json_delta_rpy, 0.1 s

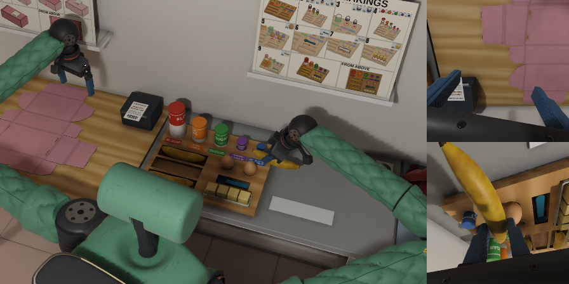R 649 -20 109, 2 49 -87, -99 -9 -8, 28. L 480 617 244, 0 0 -100, 0 100 0, 110. Camera -393 -442 1359, 58 35 -73, 52 -85 1

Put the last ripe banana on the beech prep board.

{"right": {"position": {"x": -13.1, "y": 19.1, "z": 4.2}, "rotation": {"roll": -0.9, "pitch": 0.6, "yaw": -0.1}, "grip": 0.21}, "left": {"position": {"x": 0.0, "y": -0.1, "z": 0.0}}}
